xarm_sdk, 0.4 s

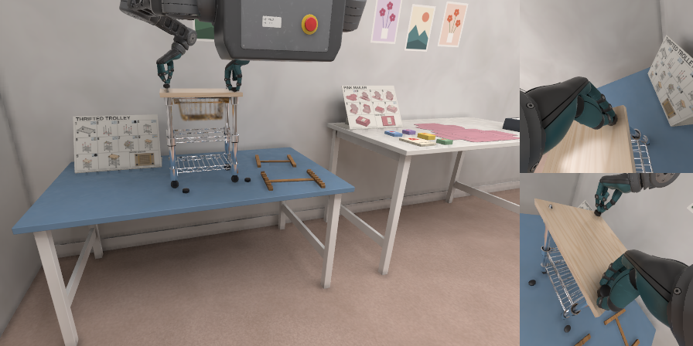R 430 20 443, 0 -1 -100, 86 51 0, 24, tips 15 23 124, 24 60 125, 7 65 126, -10 40 66. L 618 290 460, 1 -1 -100, 31 -95 2, 0, tips 15 -42 124, 24 -50 125, 6 -50 125, -10 -42 60. Base. Camera -856 325 529, 89 -30 -34, -31 -95 2
right.set_servo_cartesian([429.7, 20.1, 443.2, -179.8, 0.3, 120.5])
right.set_gripper_position(214)
right.move_thumb(14.7, 23.4, 124.3)
right.move_index(23.7, 60.4, 125.2)
right.move_middle(6.7, 64.6, 126.1)
right.move_ring(-9.9, 40.1, 65.8)
left.set_servo_cartesian([618.4, 289.6, 460.0, 179.1, -0.3, 18.3])
left.set_gripper_position(0)
left.move_thumb(15.1, -41.8, 124.0)
left.move_index(24.0, -49.9, 125.2)
left.move_middle(5.6, -49.8, 124.9)
left.move_ring(-10.3, -41.6, 60.2)
base.move(0.0, 0.0, 0.0)

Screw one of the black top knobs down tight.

right.set_servo_cartesian([430.0, 19.9, 443.1, -180.4, 0.5, 67.4])
right.set_gripper_position(56)
right.move_thumb(16.4, 42.3, 120.2)
right.move_index(21.8, 49.5, 122.5)
right.move_middle(6.1, 53.8, 121.7)
right.move_ring(-9.9, 40.2, 60.8)
left.set_servo_cartesian([618.3, 289.6, 459.9, 179.1, -0.3, 18.3])
left.move_thumb(15.8, -44.8, 122.9)
left.move_index(23.9, -48.8, 125.1)
left.move_middle(6.0, -48.2, 124.2)
left.move_ring(-10.2, -41.4, 60.0)
base.move(0.0, -0.3, 0.0)
